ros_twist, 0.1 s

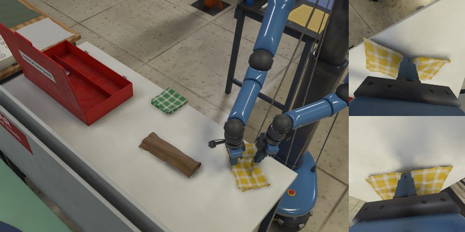R 564 -35 37, -11 8 -99, -59 -80 0, 2. L 479 33 34, 22 -15 -96, 57 82 0, 2. Base. Camera 1457 400 1305, -52 -46 -72, -68 74 3

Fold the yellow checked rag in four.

right_twist: {linear: {x: -0.004, y: 0.003, z: -0.008}, angular: {x: -0.14, y: -0.21, z: 0.01}}
right_gripper: {position: 0.000}
left_twist: {linear: {x: 0.000, y: 0.000, z: 0.000}, angular: {x: 0.00, y: 0.00, z: 0.00}}
left_gripper: {position: 0.000}
cmd_vel: {linear: {x: 0.000, y: 0.000}, angular: {z: 0.00}}
